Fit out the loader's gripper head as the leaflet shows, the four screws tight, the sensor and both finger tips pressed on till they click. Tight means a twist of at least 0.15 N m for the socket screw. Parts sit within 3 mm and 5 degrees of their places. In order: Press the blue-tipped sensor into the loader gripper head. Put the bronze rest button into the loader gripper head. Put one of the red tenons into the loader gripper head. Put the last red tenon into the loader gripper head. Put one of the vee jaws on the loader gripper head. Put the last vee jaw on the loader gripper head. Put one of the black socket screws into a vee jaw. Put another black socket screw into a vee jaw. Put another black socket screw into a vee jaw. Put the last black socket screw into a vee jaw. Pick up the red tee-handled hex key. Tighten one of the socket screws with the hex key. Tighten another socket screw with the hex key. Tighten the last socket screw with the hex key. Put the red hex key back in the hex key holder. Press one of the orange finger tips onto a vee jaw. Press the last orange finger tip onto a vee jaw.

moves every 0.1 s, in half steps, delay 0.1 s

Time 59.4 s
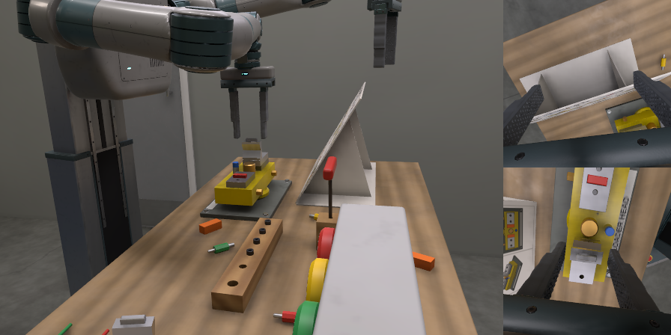C516 R497556515500600500404501527060e477495434 L583514521500600500453500411128e550458598

R458496340500492500500
R454498335499492502500
R455498334499492502500
R456500332499492502500
R456500332500492500514e344482405
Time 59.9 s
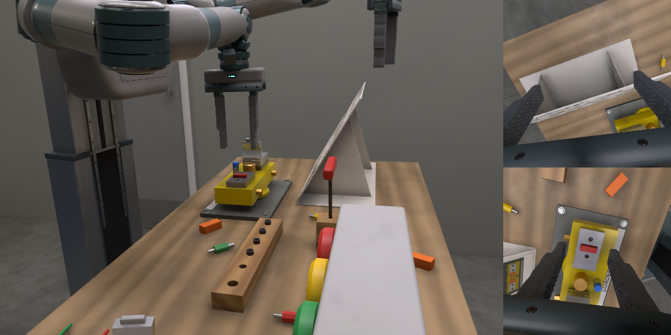C516 R489555482500600500402500521060e447493404 L583514520500600500453500411128e550458599

R456502332498492499500e339480414
R455502331498492499500
R455502331497490500500
R456502332499490502500
R456504332499492502500
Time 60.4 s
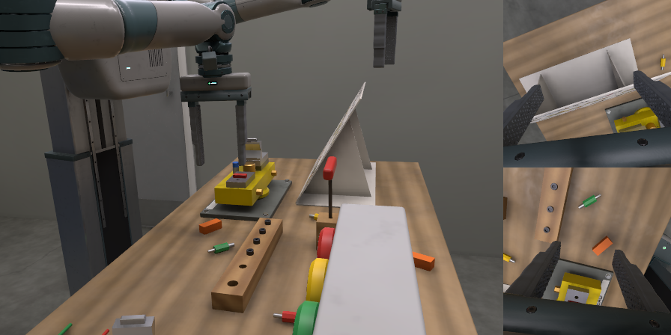C516 R481556448500600500401500515074e416489390 L583514520500600500453500411128e550458598

R458506333498492499500
R458508333498492499500
R458510333498492499500e393482489
R456512332497492500500
R458514333497490500500
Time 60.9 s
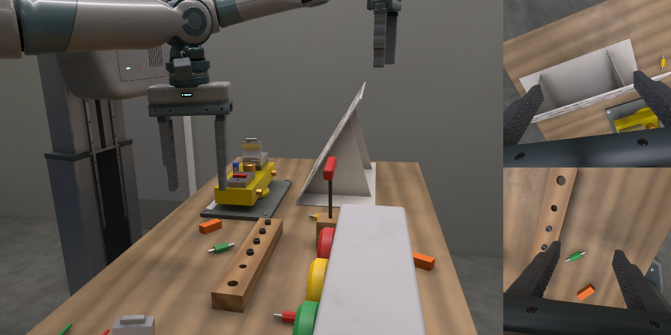C516 R474558419500600501400500510074e395487386 L583514520500600500453500411128e550458598

R457516335498490499500
R458520336498490499500
R457526338498492499500
R460532344497492500500
R464536358497492500500
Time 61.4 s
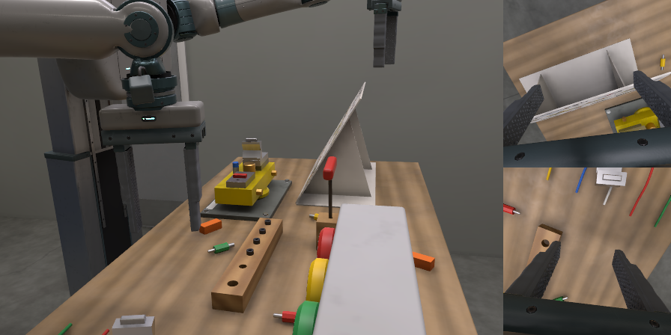C516 R465562383500600501400500503074e379486387 L583514520500600500453500411128e550458598

R469542379497492500500
R475546406497492500500
R483546432
R490540460
R496532479
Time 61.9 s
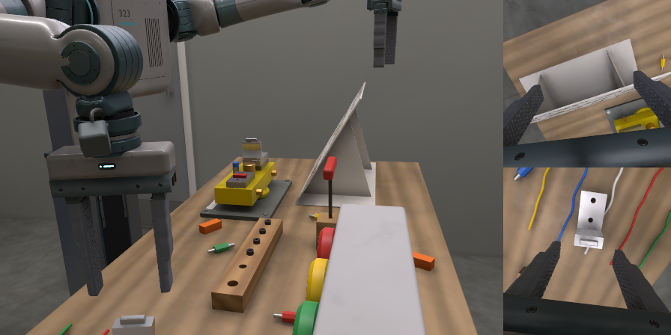C516 R460570362500600501400500498074e379488387 L583514520500600500453500411128e550458598

R498518493498498499500
hold
hold
hold
hold
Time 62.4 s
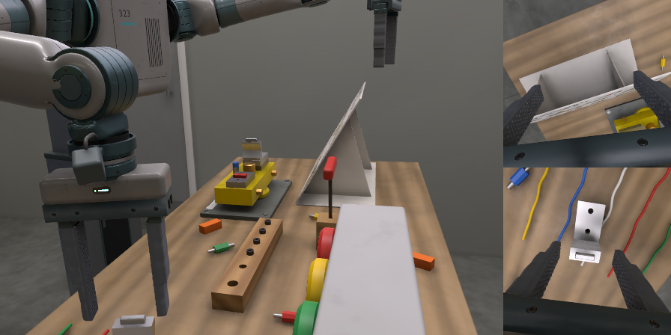C516 R459574359500600500400500497074e380490387 L583514520500600500453500411128e550458598

hold
hold
R501496506
R502496507
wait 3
R499510502
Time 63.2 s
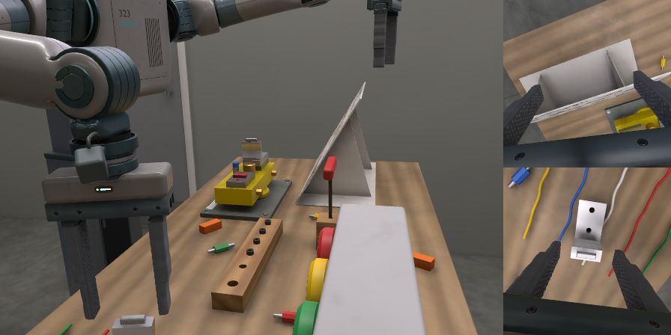C516 R460574360500600500400500497074e380490387 L583514520500600500453500411128e550458598

R498526503e513506500
R498556503e520514500
R499578504
R499586504
R499580504
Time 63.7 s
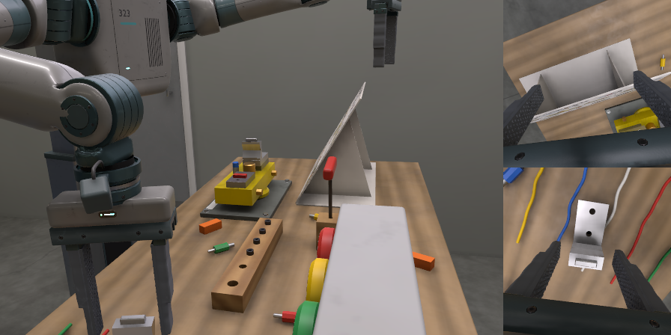C516 R460583360500600501400500497074e381491387 L583514520500600500453500411128e550458598

R499560504
R499540504
R500522503
R498508503497500500460
R499502502499500502460
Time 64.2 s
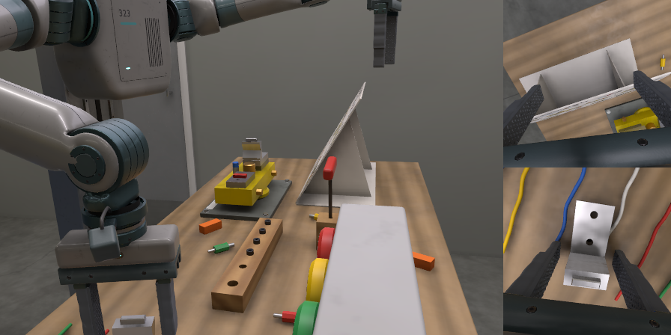C516 R460594360500600500400500497074e384496387 L583514520500600500453500411128e550458598

R499498502500500500460
R499498502500500500490
R499496502500500500490
R499484502500502500490
R501470506
R504446515
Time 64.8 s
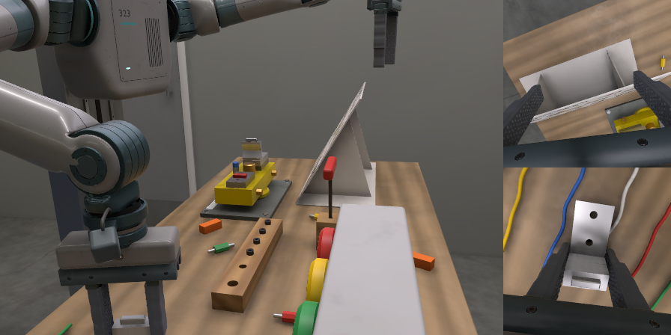C516 R459594360500600500400500497048e384496387 L583514520500600500453500411128e550458598

R507422530498504499500
R512406554498506499500
R517406578498508499500
R523414602500508500500
R528424626500508500500
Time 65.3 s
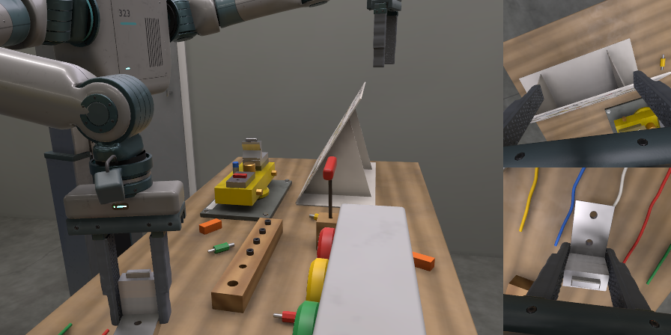C516 R462580368500600500400500501048e381492387 L583514520500600500453500411128e550458599

R533434645500510500500
R536442658500510500500e532492497
R538450666500510500500e550496497
R537458670502510501500e564502498
R538464672502510501500e580506500
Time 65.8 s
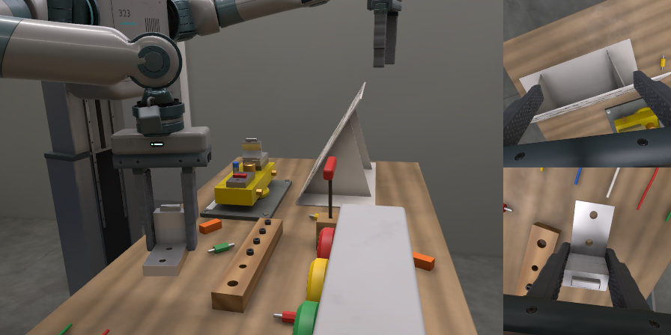C516 R469569400500600499400500508048e385489387 L583514520500600500453500411128e550458598

R538472672502510501500e590514503
R540476673500508500500e605512507
R540478673501508498500
R539480674501508498500
R537482673500510500500
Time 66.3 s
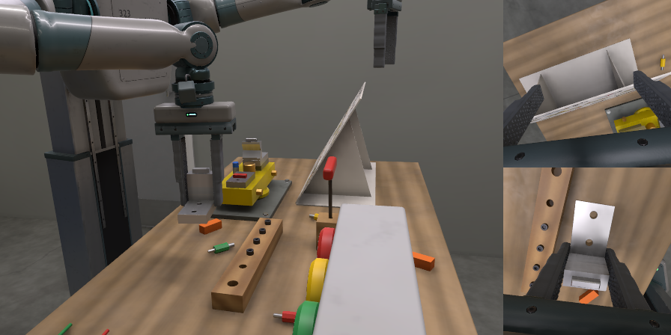C516 R476565429500600500401500514048e400491387 L583514520500600500453500411128e550458598

R537486673500510500500
R537488673500510500500e654524551
R538490672500508500500e657524564
R537492670500508500500e659524578
R536494668500508500500e655524587
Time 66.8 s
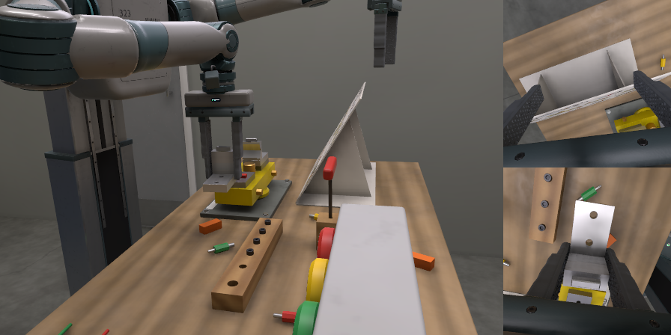C516 R485564466500600500402500521048e435497398 L583514520500600500453500411128e550458598

R534496664501508498500e647524598
R531498651501508498500e627522593
R527500633
R523504610500506500500
R517506588
